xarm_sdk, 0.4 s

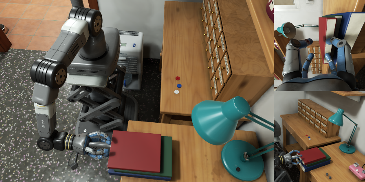R 151 -422 105, 100 0 -9, -6 71 -70, 51, tips 0 -32 123, 32 0 123, 0 32 123, -32 0 123. Camera 293 -665 883, -6 55 -83, 100 10 0
arm.set_servo_cartesian([151.2, -422.1, 104.8, -97.4, 44.9, -95.2])
arm.set_gripper_position(344)
arm.move_thumb(0.0, -32.2, 122.6)
arm.move_index(31.9, 0.0, 123.3)
arm.move_middle(0.0, 32.2, 122.9)
arm.move_ring(-31.6, 0.0, 122.6)

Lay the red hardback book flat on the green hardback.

arm.set_servo_cartesian([186.1, -422.2, 104.9, -97.2, 44.8, -95.1])
arm.move_thumb(0.0, -32.9, 122.5)
arm.move_index(31.8, 0.0, 123.4)
arm.move_middle(0.0, 32.2, 123.1)
arm.move_ring(-32.0, 0.0, 122.6)
